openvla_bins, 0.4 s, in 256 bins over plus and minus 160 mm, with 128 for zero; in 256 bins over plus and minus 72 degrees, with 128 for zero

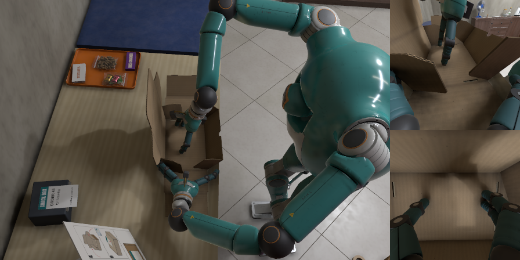R -50 24 1399, -36 54 76, -7 -83 55, 100, tips 0 -59 145, 12 58 147, -12 58 146. L -25 118 1322, 8 -64 77, 99 17 3, 126, tips 0 102 126, 12 -106 126, -12 -102 129. Base. Camera 1171, 4 -58 -81

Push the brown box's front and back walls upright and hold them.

128 128 128 128 128 128 210 128 128 128 128 128 128 128 128 128 128 120 133 128 120 119 255 128 128 128 128 129 128 128 128 128 128 128 128
